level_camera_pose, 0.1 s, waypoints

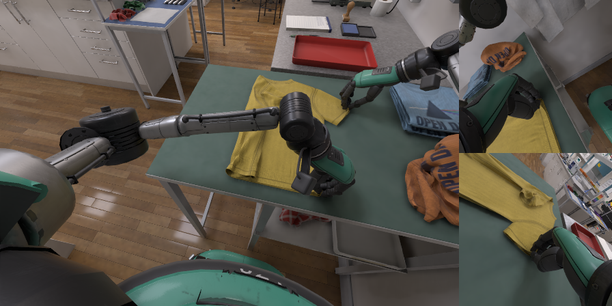R 371 403 453, -3 100 2, -85 -3 53, 0, tips 17 48 120, 21 59 124, 4 55 123, -13 56 122, -28 58 109. L 197 403 175, 0 100 0, -98 0 21, 0, tips 16 -46 121, 22 -56 125, 4 -54 124, -12 -52 122, -28 -54 110. Base. Head 15 50. Camera 1317, -2 82 57, 100 2 0
R593601363497600502415497553000t500500500i500500500m500500500r500500500l500500500 L549601294500600500402500521000t500500500i500500500m500500500r500500500l500500500 B500500500 E500500

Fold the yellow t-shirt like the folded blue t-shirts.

R593601363496600502415496553000t502517492i499485495m500498499r500499500 Lt502481491i498517494m500506498r500502500l500501500 E498500
